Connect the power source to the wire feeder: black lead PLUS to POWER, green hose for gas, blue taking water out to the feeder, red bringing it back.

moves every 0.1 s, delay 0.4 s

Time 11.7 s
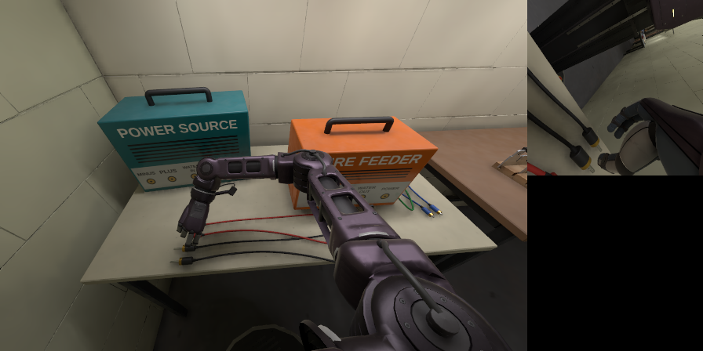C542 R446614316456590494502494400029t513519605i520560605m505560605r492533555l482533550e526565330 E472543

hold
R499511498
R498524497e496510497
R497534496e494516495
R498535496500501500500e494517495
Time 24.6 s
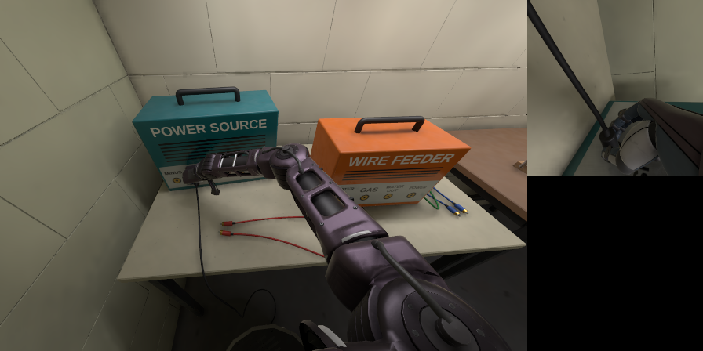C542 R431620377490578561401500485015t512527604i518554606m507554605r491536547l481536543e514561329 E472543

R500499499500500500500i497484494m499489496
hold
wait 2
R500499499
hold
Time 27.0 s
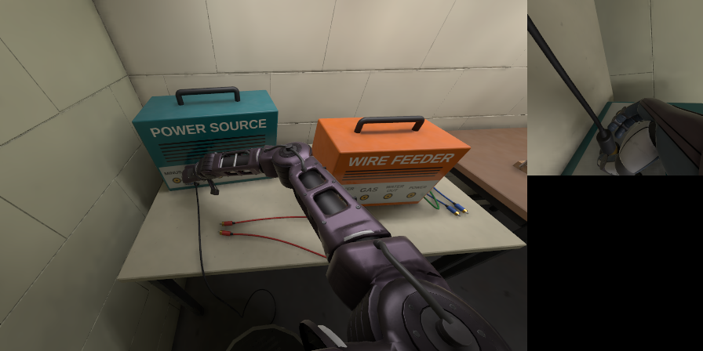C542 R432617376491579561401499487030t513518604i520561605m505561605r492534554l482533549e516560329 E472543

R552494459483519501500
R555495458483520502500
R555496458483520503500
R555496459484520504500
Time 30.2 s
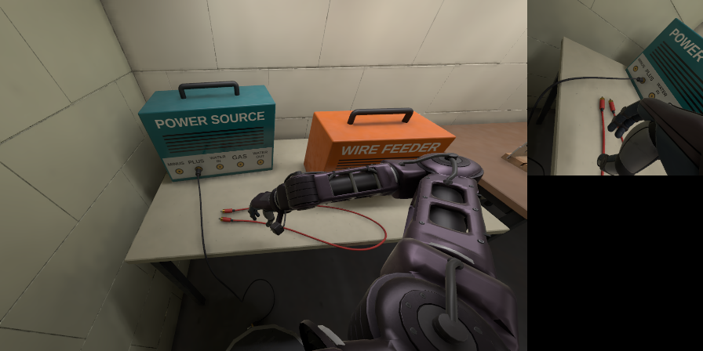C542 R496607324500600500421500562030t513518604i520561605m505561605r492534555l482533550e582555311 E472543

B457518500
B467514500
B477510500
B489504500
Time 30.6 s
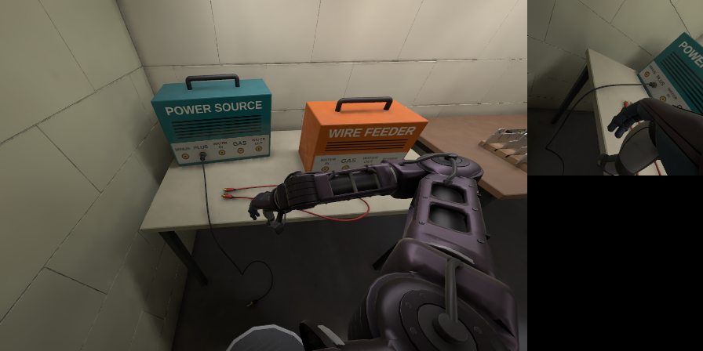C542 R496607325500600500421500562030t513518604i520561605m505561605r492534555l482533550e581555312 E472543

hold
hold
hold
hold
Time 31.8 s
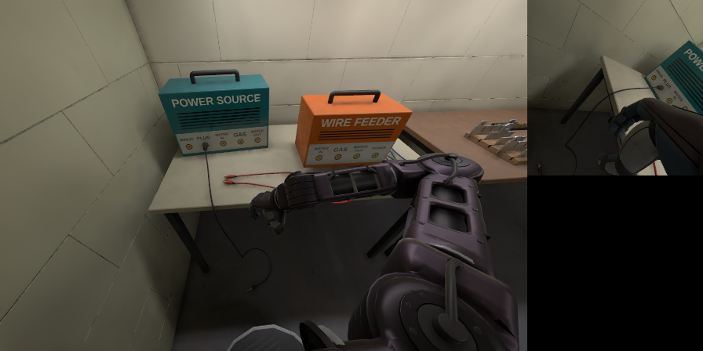C542 R496608325500600500421500562030t513518604i520561605m505561605r492534555l482533550e581555312 E472543

R500517500e501517499
R499521499e500520500
R499525499e501525499
R499525499e501524499
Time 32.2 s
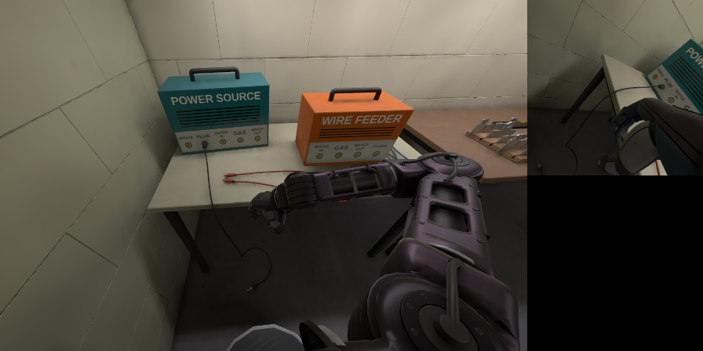C542 R496608325500600500421500562030t513518604i520561605m505561605r492534555l482533550e581554312 E472543

R500523499e501521499
R499522500e501521500
R499523500e501523500
R499524499e500523500
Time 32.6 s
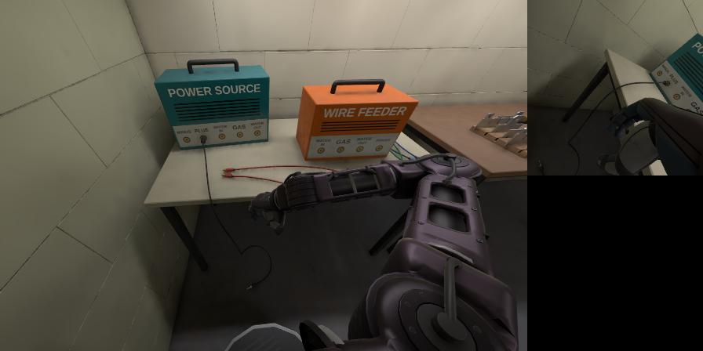C542 R496608325500600500421500562030t513518604i520561605m505561605r492534555l482533550e581555312 E472543

R499523499e501524499
R499519499e501521499
R500518500e501518499
R500520500e501520499
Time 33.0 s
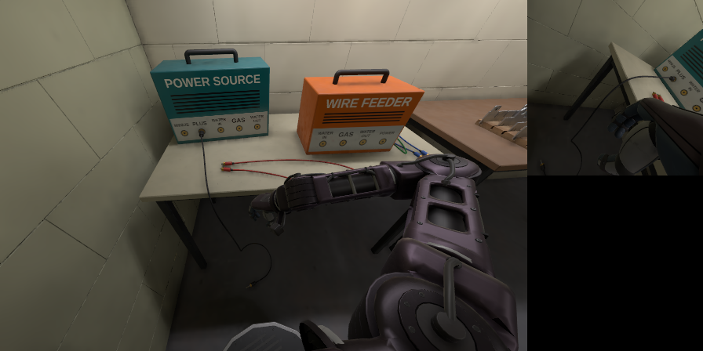C542 R496609325500600500421500562030t513518604i520561605m505561605r492534555l482533550e581554312 E472543

R499523499e500522500
R499524499e500524500
R499524499e501525499
R500521499e501522499
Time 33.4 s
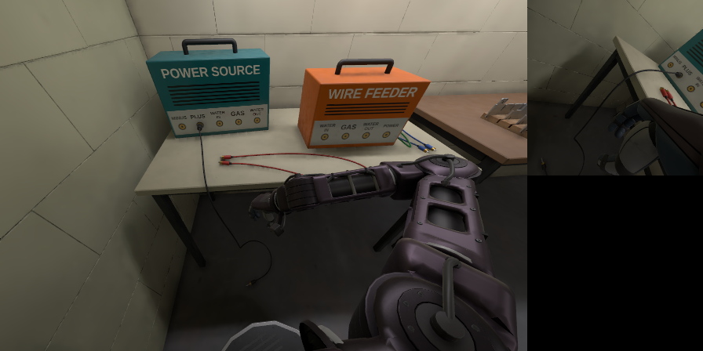C542 R496609325500600500421500562030t513518604i520561605m505561605r492534555l482533550e581554312 E472543

R500520500e501521499
R499522500e500522500
R499524500e500524500
R499524499e500524500
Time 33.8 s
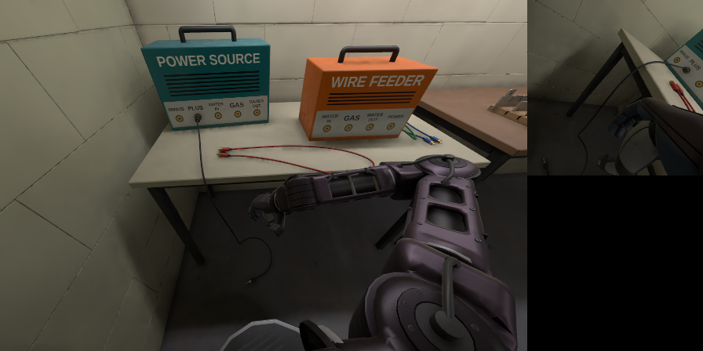C542 R496609325500600500421500562030t513518604i520561605m505561605r492534555l482533550e581556312 E472543

R499524499e501525499
R500520499e501521499
R500520500e501520499
R499520500e500520500
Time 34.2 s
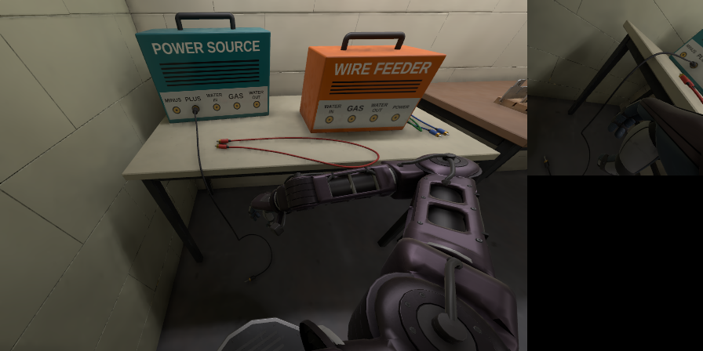C542 R496609325500600500421500562030t513518604i520561605m505561605r492534555l482533550e581554312 E472543

R499522500e500522500
R499523499e500523500
R500524499e501524499
R500522499e501524499
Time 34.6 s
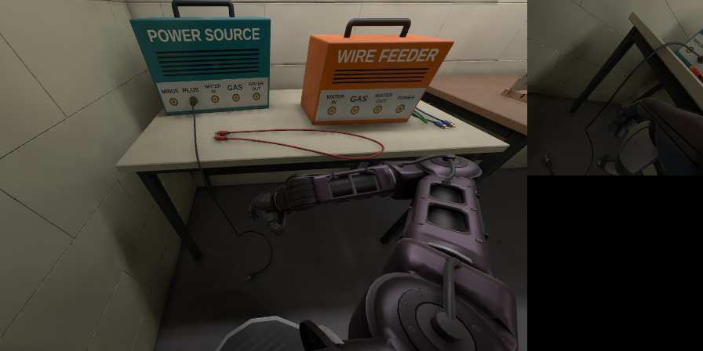C542 R496609325500600500421500562030t513518604i520561605m505561605r492534555l482533550e581554312 E472543

R500518500e501523499
R499514500e502519499
R499510499e502513499
R500506499e502505499
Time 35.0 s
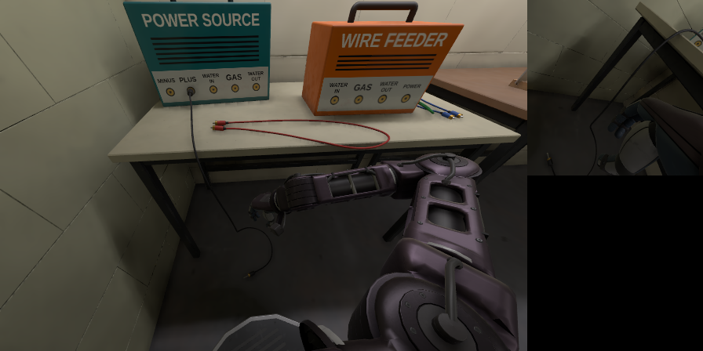C542 R496609325500600500421500562030t513518604i520561605m505561605r492534555l482533550e581554312 E472543

hold
hold
R499500500
hold
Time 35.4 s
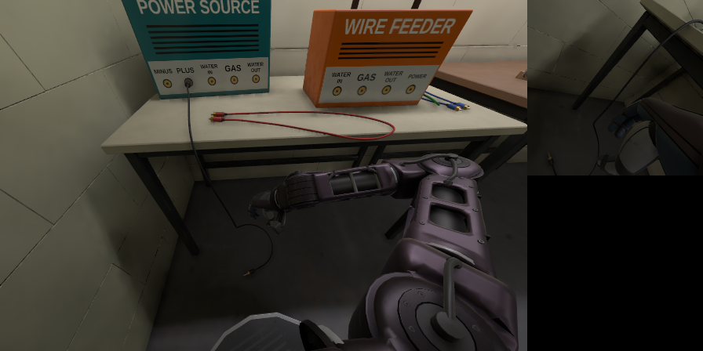C542 R496607325500600500421500562030t513518604i520561605m505561605r492534555l482533550e582555311 E472543

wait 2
R499502499
R499506499e500506500
R500511499e501511499
R500515500e501516499
R500518500e501519499
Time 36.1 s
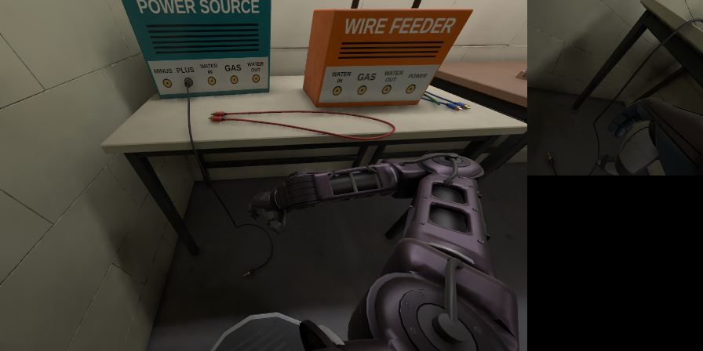C542 R496607325500600500421500562030t513518604i520561605m505561605r492534555l482533550e582555312 E472543

R499523500e500522500
R499526499e500524500
R499528499e500525500
R500524499e501523499
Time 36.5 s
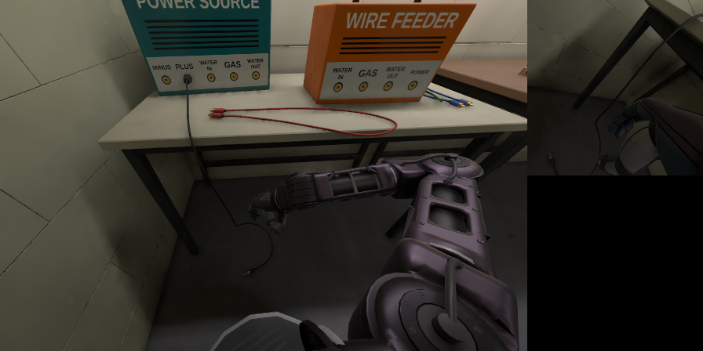C542 R496608325500600500421500562030t513518604i520561605m505561605r492534555l482533550e582555312 E472543

R500522500e501521499
R500519500e501520499
R499520500e500521500
R499521500e500522500
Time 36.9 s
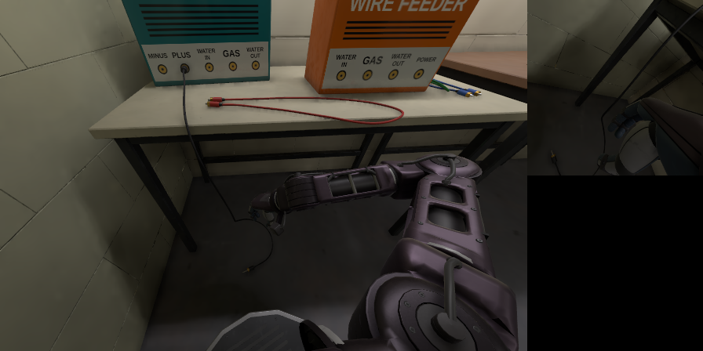C542 R496609325500600500421500562030t513518604i520561605m505561605r492534555l482533550e581555312 E472543

R499523499e500523500
R500523499e501523499
R500522500e501522499
R500520500e501521499
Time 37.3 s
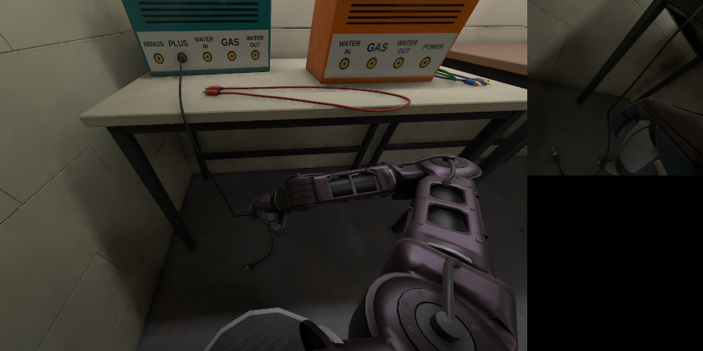C542 R496609325500600500421500562030t513518604i520561605m505561605r492534555l482533550e582555312 E472543

R499522500e500521500
R499520499e500520500
R500519499e500519500
R500521499e501522499
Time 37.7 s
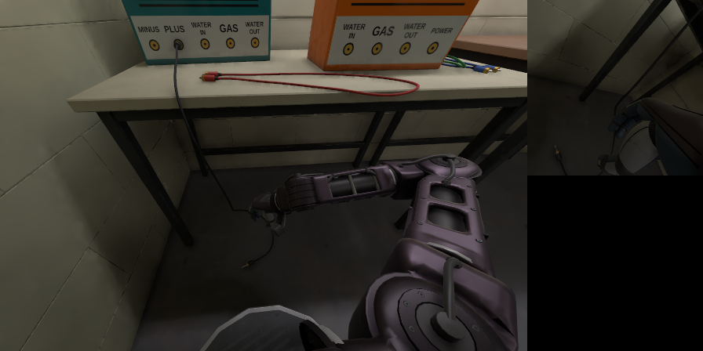C542 R496609325500600500421500562030t513518604i520561605m505561605r492534555l482533550e582555312 E472543

R500521500e501522499
R500520500e500521500
R499521500e500521500
R499521500e500521500
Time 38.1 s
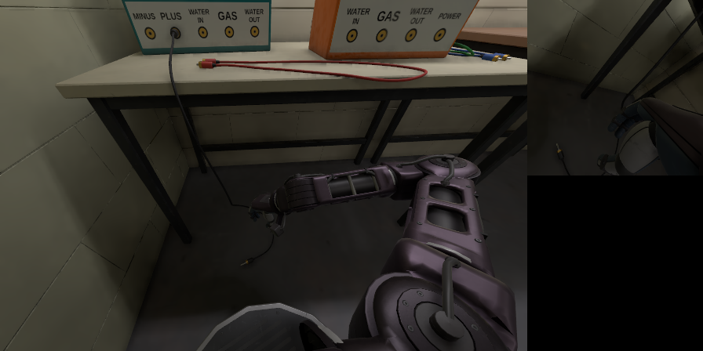C542 R496609325500600500421500562030t513518604i520561605m505561605r492534555l482533550e582555312 E472543

R500519500e501519500
R500520499e500520500
R500522499e501523500
R499523500e500525500
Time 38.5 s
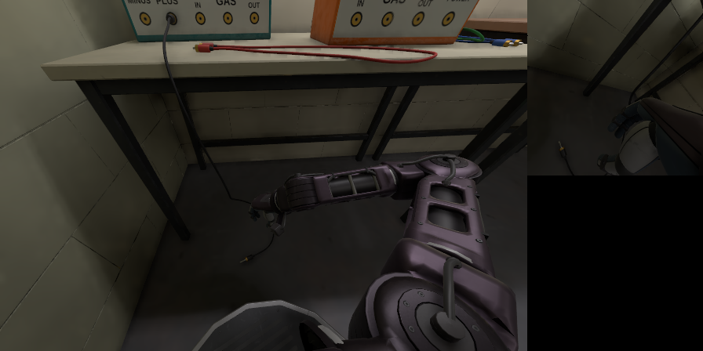C542 R496609325500600500421500562030t513518604i520561605m505561605r492534555l482533550e582556312 E472543

R500524500e500525500
R500524500e500524500
R500523500e501524499
R499520500e501522500
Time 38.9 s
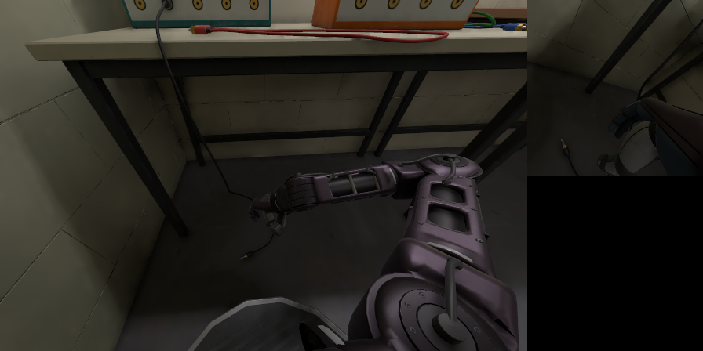C542 R496609325500600500421500562030t513518604i520561605m505561605r492534555l482533550e582555312 E472543

R500517500e501520499
R500511500e501514499
R500507499e501509499
Re500503500
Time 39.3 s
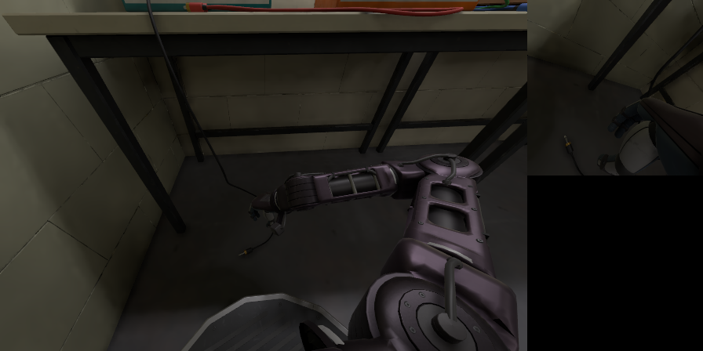C542 R496609325500600500421500562030t513518604i520561605m505561605r492534555l482533550e582555312 E472543

hold
hold
hold
R500503501t500498500i500502500m500502500
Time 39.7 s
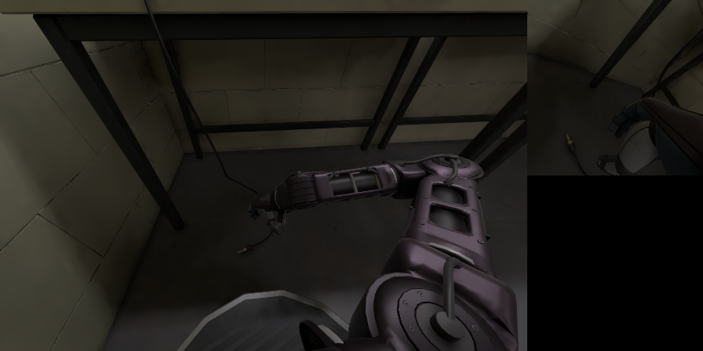C542 R496608325500600500421500562030t513518604i520561605m505561605r492534555l482533550e582555311 E472543

R498514506498503502500t500497500i500503500m500503500
R497528511495507505500
R496540516493509508500
R495549519493511510500
